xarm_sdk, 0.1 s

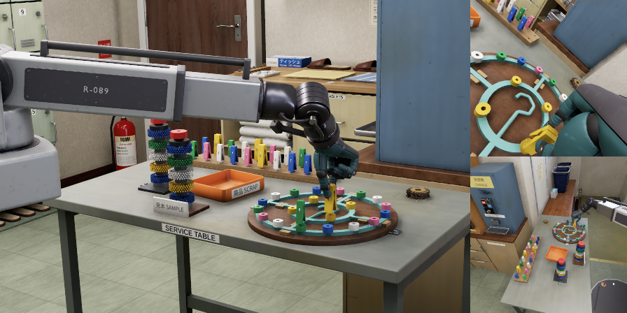R 632 -306 86, -1 0 -100, 95 30 -1, 0, tips 15 36 121, 16 63 122, 7 33 70, -8 29 65, -17 31 57. Base. Camera -477 -1365 542, 61 75 -24, 77 -63 -3
arm.set_servo_cartesian([631.7, -306.3, 86.0, -179.5, 0.1, 107.5])
arm.set_gripper_position(0)
arm.move_thumb(15.4, 35.7, 120.7)
arm.move_index(15.7, 62.6, 122.2)
arm.move_middle(7.3, 32.6, 70.4)
arm.move_ring(-7.7, 29.0, 64.6)
arm.move_little(-16.7, 31.0, 56.9)
base.move(0.0, 0.0, 0.0)

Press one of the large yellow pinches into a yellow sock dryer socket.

arm.set_servo_cartesian([631.8, -306.5, 84.8, -179.4, 0.1, 107.5])
arm.move_thumb(15.4, 34.7, 120.7)
arm.move_index(15.8, 63.5, 122.2)
arm.move_middle(7.2, 32.6, 70.5)
arm.move_ring(-8.7, 29.0, 64.6)
arm.move_little(-17.7, 31.0, 56.9)
